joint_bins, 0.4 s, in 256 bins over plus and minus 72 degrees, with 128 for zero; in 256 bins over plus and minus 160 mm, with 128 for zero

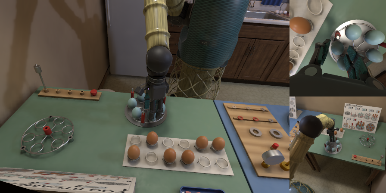R joints 132 8 21 94 -30 -46 82, 796 -109 70, -1 -1 -100, -77 -63 1, 53. Torso joints 533. Base. Camera 1285 32 541, -73 -27 -62, -39 92 6

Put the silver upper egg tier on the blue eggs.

134 130 130 127 129 121 127 120 128 128 128 128
